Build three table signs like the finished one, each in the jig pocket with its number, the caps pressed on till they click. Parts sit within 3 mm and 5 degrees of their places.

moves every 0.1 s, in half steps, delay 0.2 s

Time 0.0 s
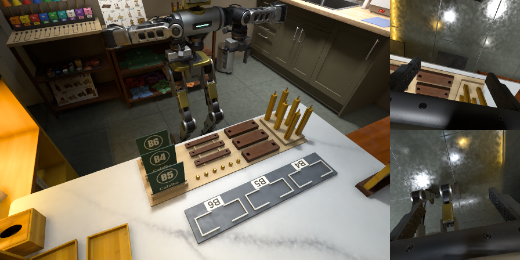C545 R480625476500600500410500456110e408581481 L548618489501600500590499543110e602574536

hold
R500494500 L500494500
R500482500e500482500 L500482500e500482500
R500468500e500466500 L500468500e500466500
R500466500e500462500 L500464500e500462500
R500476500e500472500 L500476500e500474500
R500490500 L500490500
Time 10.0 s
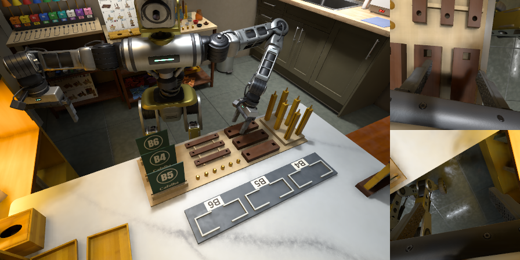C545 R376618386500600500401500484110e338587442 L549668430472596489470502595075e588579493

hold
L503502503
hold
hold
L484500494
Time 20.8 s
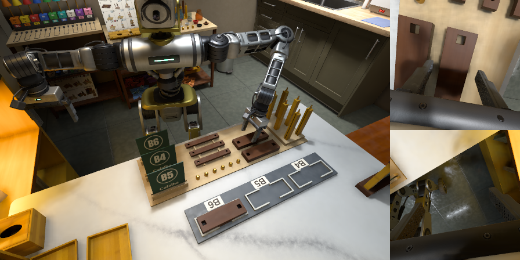C545 R376618386500600500401500484110e338588442 L561672418484598492459500591072e593584481

L500508500
L498518499
L498528499
L497534500
L496528499
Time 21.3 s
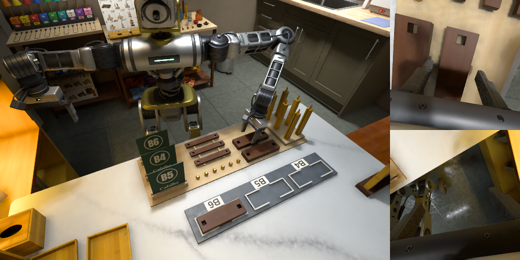C545 R376618386500600500401500484110e338588442 L561675418485599493459500591072e594584480

L498518499
hold
hold
hold
L500500500500500500460
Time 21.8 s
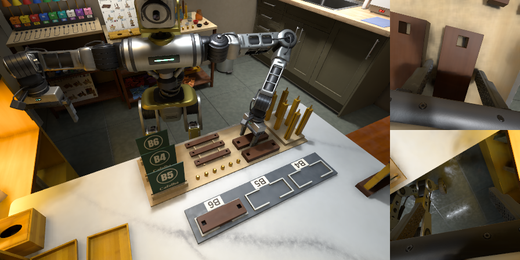C545 R376618386500600500401500484110e338588442 L560680418485599493459500591072e595585476

L500500500500500500460
L500500500500500500460
L500500500502500501490
L500500500502500501490
L500500500500500500490
hold
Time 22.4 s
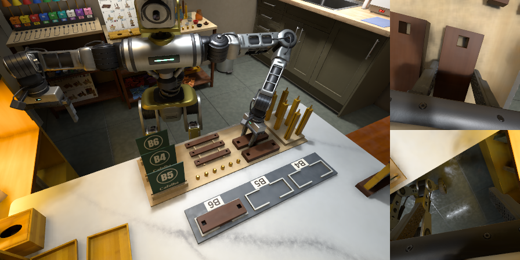C545 R376618386500600500401500484110e338588442 L560680418484599493459500591054e595585475

hold
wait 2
L500486500
L500470497
L500458484
L501454467
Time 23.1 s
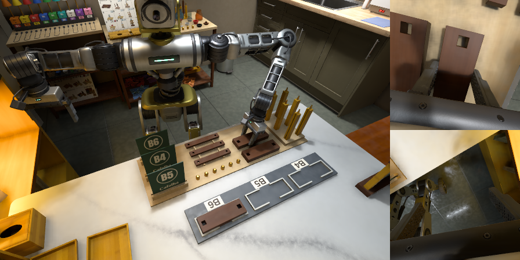C545 R376618386500600500401500484110e338588442 L560678418484599493459500591054e595585476

L504470439
L505490413
L506498399
L509500396e504510402
L510500394e497502407
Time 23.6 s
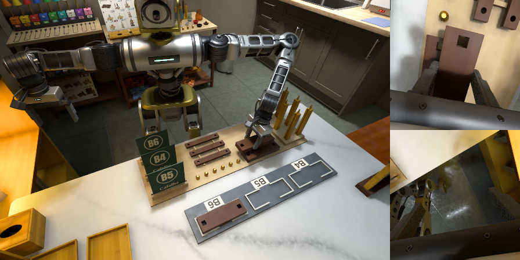C545 R376618386500600500401500484110e338588442 L561671402484599494459499591054e596586469

L511498392e490500409
L512498395
L512498395
L510500397
L510500397
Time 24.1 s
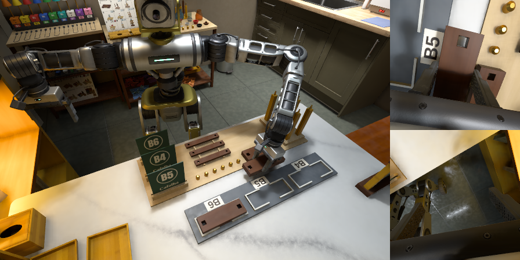C545 R376618386500600500401500484110e338587442 L564671373484599494459499591054e594588442

L510500404
L507500417
L500500443
L494498469
L488502505
